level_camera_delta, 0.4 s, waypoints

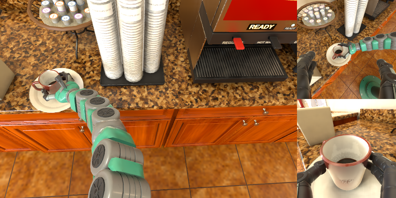R -362 675 442, -75 35 56, 60 0 80, 70, tips 0 -43 145, 12 44 146, -12 43 147. L -435 355 282, 49 72 49, 70 1 -72, 126, tips 0 75 145, 12 -74 147, -12 -74 147. Camera 731, 4 87 49, 100 -4 0

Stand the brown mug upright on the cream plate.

R501501501500500500504t500497500i500502500m500502500 L500500500
